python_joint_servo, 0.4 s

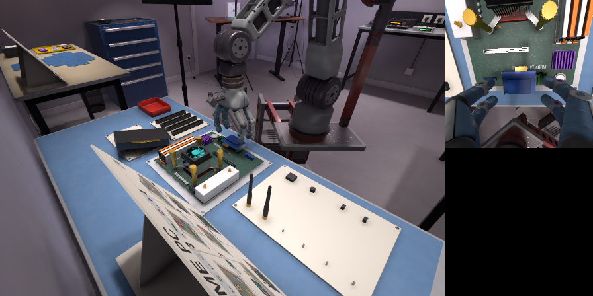R joints 57 8 121 5 51 77, 558 -339 69, 5 4 -100, -73 -68 -6, 79, tips 18 -48 146, 18 47 146, -18 47 146, -18 -47 147. Torso joints 260. Base. Camera 1159 -365 439, -81 -1 -59, -1 100 -1
arm.servo_j([0.993, 0.145, 2.117, 0.081, 0.884, 1.349])
arm.gripper.move(0.079)
arm.move_thumb(0.018, -0.048, 0.146)
arm.move_index(0.018, 0.047, 0.146)
arm.move_middle(-0.018, 0.047, 0.146)
arm.move_ring(-0.018, -0.047, 0.147)
torso.move(0.260)
base.move(0.000, 0.000, 0.000)

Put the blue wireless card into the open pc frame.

arm.servo_j([0.988, 0.147, 2.117, 0.081, 0.883, 1.354])
arm.move_middle(-0.018, 0.048, 0.146)
arm.move_ring(-0.018, -0.047, 0.146)
